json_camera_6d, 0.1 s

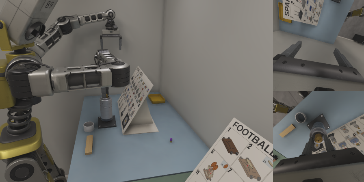R -169 16 966, 0 93 35, 16 -35 92, 35. L -170 -288 1198, -1 94 35, -97 8 -23, 110. Base. Camera 1397, 1 -93 -35
{"right": {"position": [-0.169, 0.016, 0.966], "rotation": [-0.987, -0.062, 0.150, 0.162, -0.349, 0.923], "gripper": 0.035}, "left": {"position": [-0.170, -0.288, 1.198], "rotation": [0.241, 0.342, -0.908, -0.970, 0.076, -0.229], "gripper": 0.110}, "base": [0.000, 0.000, 0.000]}

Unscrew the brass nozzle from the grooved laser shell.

{"right": {"position": [-0.170, 0.016, 0.966], "rotation": [-0.785, -0.223, 0.579, 0.620, -0.275, 0.735], "gripper": 0.035}, "left": {"position": [-0.170, -0.288, 1.198], "rotation": [0.241, 0.342, -0.908, -0.971, 0.076, -0.229], "gripper": 0.110}, "base": [0.000, 0.000, 0.000]}
